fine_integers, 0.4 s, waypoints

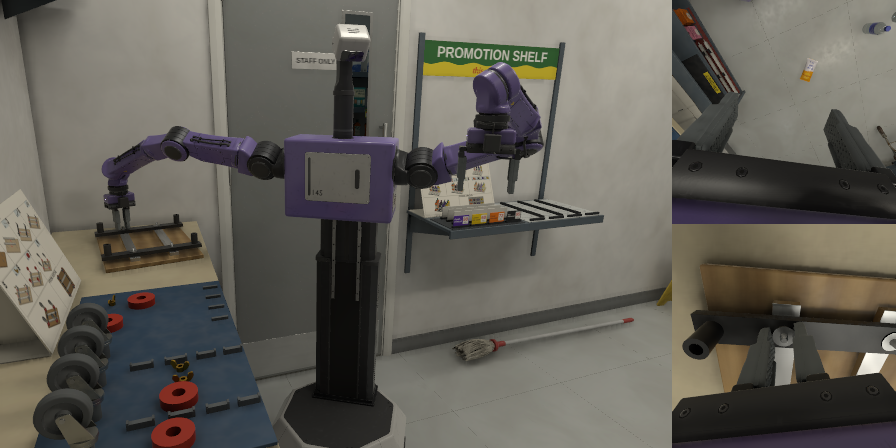R 5 -838 54, 0 0 -100, -84 55 0, 23. L 437 391 357, 0 0 -100, 0 100 0, 94. Base. Camera 1482 274 550, -94 -19 -27, -20 98 2
520,-83765,5440,14894,-27645,-28,2321,43705,39148,35713,0,31416,1,9400,0,0,0

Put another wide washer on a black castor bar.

539,-83770,5077,14885,-27645,-23,1940,43708,39158,35706,6,31411,7,9400,6,0,-1
